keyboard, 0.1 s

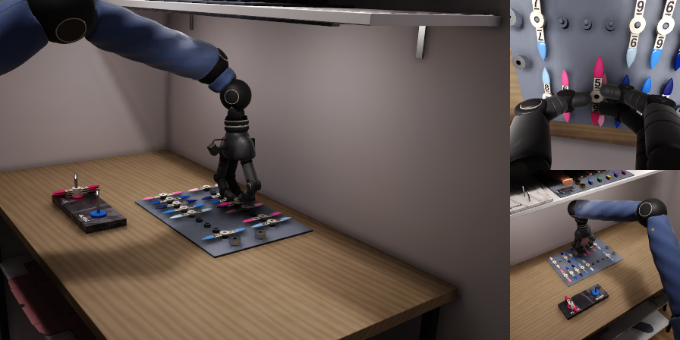R -23 487 1350, 6 100 -7, -59 9 80, 10, tips 0 -16 158, 15 16 160, -15 16 160. Base. Camera 534, 1 29 96, 100 -3 0

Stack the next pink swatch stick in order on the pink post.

> a24 r4 w3 x10 middle 0 -1 -1
